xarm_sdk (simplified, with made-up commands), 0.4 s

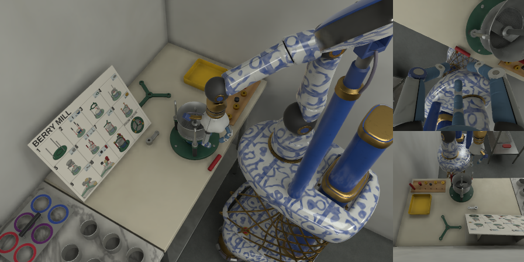R 248 230 202, 0 0 -100, 13 -99 0, 39, tips 0 -27 146, 24 14 147, -24 13 147. Base. Camera -158 789 1222, 38 -44 -82, -75 -66 1
arm.set_servo_cartesian([247.7, 229.6, 202.3, -180.0, -0.2, 7.3])
arm.set_gripper_position(231)
arm.move_thumb(0.0, -27.5, 146.5)
arm.move_index(23.5, 13.5, 146.8)
arm.move_middle(-23.8, 13.3, 146.8)
base.move(0.0, 0.0, 0.0)

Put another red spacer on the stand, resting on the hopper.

arm.set_servo_cartesian([247.3, 229.1, 128.5, -179.9, -0.3, 7.3])
arm.set_gripper_position(233)
arm.move_index(23.7, 13.5, 146.8)
arm.move_middle(-24.0, 13.6, 146.8)
base.move(0.0, 0.2, 0.0)
